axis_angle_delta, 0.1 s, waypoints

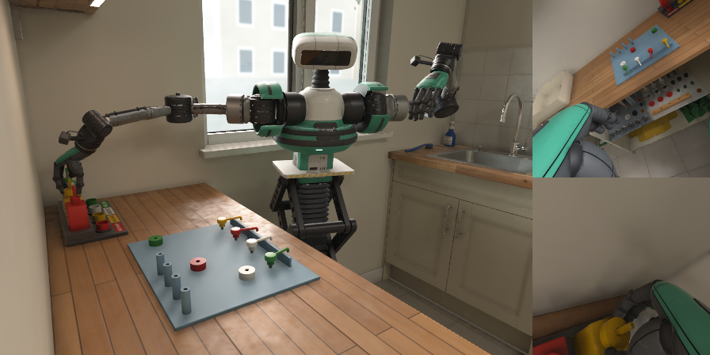R 166 -833 128, 0 -1 -100, -49 -87 1, 33, tips 14 22 124, 24 70 126, 6 69 125, -10 42 57, -22 42 51. L 299 236 337, 0 0 -100, -46 89 0, 96, tips 15 12 123, 21 -106 124, 4 -106 125, -13 -107 122, -28 -104 102. Base. Camera 1295 -510 438, -94 23 -26, 24 97 0

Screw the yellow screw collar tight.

right position: 0.0 0.0 0.1; rotation: 0.01 0.02 1.00 17.0; gripper: 3.7; thumb: 0.0 -0.2 0.0; index: 0.0 0.3 0.0; middle: 0.0 0.3 0.0; ring: 0.0 -0.1 0.0; little: 0.0 0.0 0.0
left position: 0.0 0.0 0.0; rotation: 0.20 -0.35 0.92 0.5
base: 0.0 0.0 0.0
